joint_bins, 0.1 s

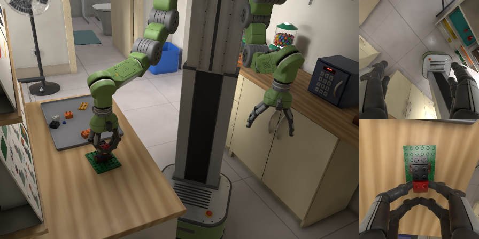R joints 8 4 41 48 142 114 -6, 540 -263 90, 0 0 -100, -77 64 0, 25, tips 19 -17 146, 18 24 146, -18 5 141, -18 -5 141. L joints 19 -40 65 90 66 -155 137, 354 292 204, 0 0 -100, 0 -100 0, 126, tips 18 74 147, 18 -74 147, -18 -74 147, -18 74 147. Torso joints 837. Base. Camera 1341 169 781, -83 -18 -53, -25 96 7

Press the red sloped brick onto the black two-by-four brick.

128 128 127 128 128 127 128 20 128 128 128 128 128 128 128 128 128 128 128 128 128 128 128 128 128 128 128 255 128 128 128 128 128 128 128 128 128 128 128 128 128 128 128 128
